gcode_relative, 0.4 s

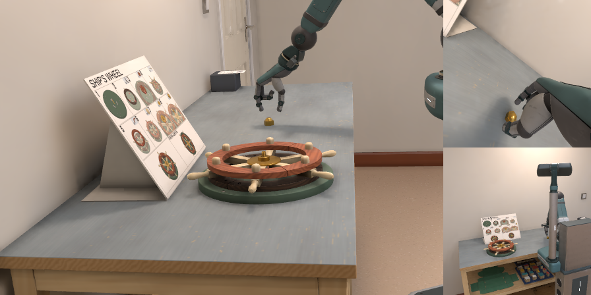R 593 -133 62, 0 1 -100, 96 -27 -1, 28, tips 15 17 124, 15 76 125, 6 43 74. Base. Camera 341 1669 417, 22 -94 -25, -98 -21 -7

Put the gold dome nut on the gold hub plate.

G91 G1 X3.2 Y-30.3 Z-3.0 A-0.1 B0.2 C-3.1 S27.6
